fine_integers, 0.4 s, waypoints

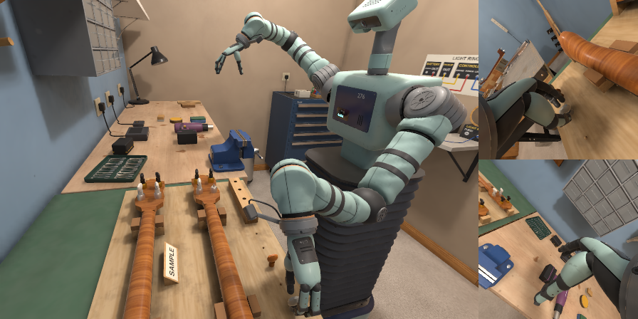R 465 -314 358, 0 0 -100, 100 0 0, 81, tips 13 -10 103, 18 89 104, 3 90 105. L 512 447 42, 0 0 -100, 0 -100 0, 22, tips 13 -22 104, 20 -57 105, 5 -56 105. Base. Camera 697 663 423, -26 -87 -42, -96 27 6
46470,-31352,35783,-22187,-22203,5,8060,1261,-1032,10331,1784,8896,10429,338,8961,10529,51200,44738,4163,31387,44,-55,2201,1284,-2187,10405,1972,-5679,10530,527,-5618,10515,0,0,0

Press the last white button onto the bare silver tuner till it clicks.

46474,-31352,35779,-22185,-22201,7,8060,1258,-1032,10331,1784,8896,10429,337,8961,10529,51201,44736,4218,31389,26,-31,1184,1284,-2587,10405,1974,-5030,10537,527,-4960,10522,3,11,0
